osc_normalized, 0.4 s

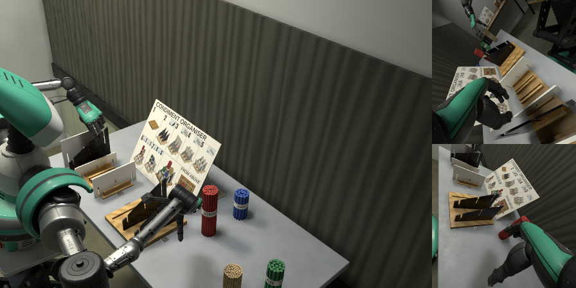R 362 -345 206, 1 0 -100, 71 71 1, 96, tips 15 -12 123, 21 106 124, 4 106 125, -13 107 122, -28 104 102. L 414 298 177, 24 -2 -97, 1 100 -2, 26, tips 15 -26 124, 24 -67 126, 6 -68 125, -10 -40 66, -22 -39 60. Base. Camera -255 -1146 1194, 56 61 -56, 75 -66 4

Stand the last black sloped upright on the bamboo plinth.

[0.000, 0.000, 0.000, 0.000, 0.000, 0.000, -1.00, 0.000, 0.000, 0.000, 0.000, 0.000, 0.000, 0.000, 0.000, 0.000, 0.000, 0.000, 0.000, 0.000, 0.000, 0.000, 0.008, 0.171, -0.114, 0.007, -0.001, 0.000, 0.45, 0.000, 0.000, 0.000, 0.000, 0.000, 0.000, 0.000, 0.000, 0.000, 0.000, 0.000, 0.000, 0.000, 0.000, 0.000, 0.000, 0.000, 0.000]
